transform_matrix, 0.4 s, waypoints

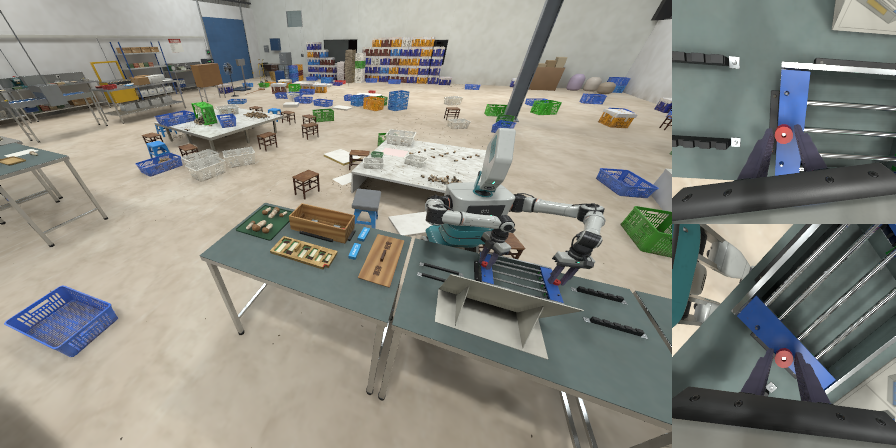R 381 -60 71, 0 -1 -100, 97 24 0, 39. L 505 220 71, 0 0 -100, -21 -98 0, 39. Base. Camera 1275 -835 1007, -80 1 -59, 2 100 -1
right matrix: -0.244 0.970 0.002 0.381 0.970 0.244 -0.005 -0.060 -0.006 0.001 -1.000 0.071; gripper: 0.039
left matrix: 0.979 -0.205 -0.001 0.505 -0.205 -0.979 -0.003 0.220 0.000 0.004 -1.000 0.071; gripper: 0.039
base: 0.000 0.000 0.000

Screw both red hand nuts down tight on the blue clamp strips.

right matrix: -0.919 0.395 0.004 0.381 0.395 0.919 0.001 -0.060 -0.003 0.002 -1.000 0.070
left matrix: 0.759 0.651 0.002 0.505 0.651 -0.759 -0.003 0.220 -0.001 0.004 -1.000 0.071
